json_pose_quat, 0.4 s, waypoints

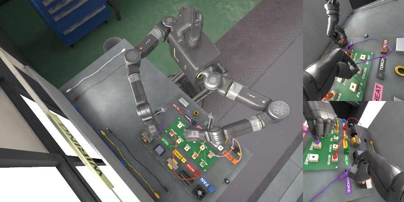R 442 282 77, -19 4 -98, 27 96 -1, 10, tips 15 29 124, 16 64 125, 6 43 74, -10 40 66, -22 39 59. L 286 372 83, -10 -14 -99, -82 57 0, 0, tips 16 -39 124, 17 -55 125, 7 -44 67, -10 -40 59, -21 -40 54. Base. Camera 566 421 1169, -17 -29 -94, -85 53 -1
{"right": {"position": [0.442, 0.282, 0.077], "rotation": [0.095, -0.139, -0.986, -0.006], "gripper": 0.010, "thumb": [0.015, 0.029, 0.124], "index": [0.016, 0.064, 0.125], "middle": [0.006, 0.043, 0.074], "ring": [-0.010, 0.040, 0.066], "little": [-0.022, 0.039, 0.059]}, "left": {"position": [0.286, 0.372, 0.083], "rotation": [0.077, 0.460, -0.884, 0.038], "gripper": 0.000, "thumb": [0.016, -0.039, 0.124], "index": [0.017, -0.055, 0.125], "middle": [0.007, -0.044, 0.067], "ring": [-0.010, -0.040, 0.059], "little": [-0.021, -0.040, 0.054]}, "base": [0.000, 0.000, 0.000]}

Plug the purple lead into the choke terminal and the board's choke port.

{"right": {"position": [0.444, 0.282, 0.076], "index": [0.015, 0.064, 0.125], "middle": [0.006, 0.044, 0.074], "little": [-0.021, 0.039, 0.059]}, "left": {"position": [0.287, 0.375, 0.069], "rotation": [0.081, 0.460, -0.884, 0.038], "thumb": [0.016, -0.049, 0.120], "index": [0.018, -0.045, 0.122], "middle": [0.007, -0.044, 0.064], "ring": [-0.010, -0.041, 0.058], "little": [-0.021, -0.041, 0.051]}}
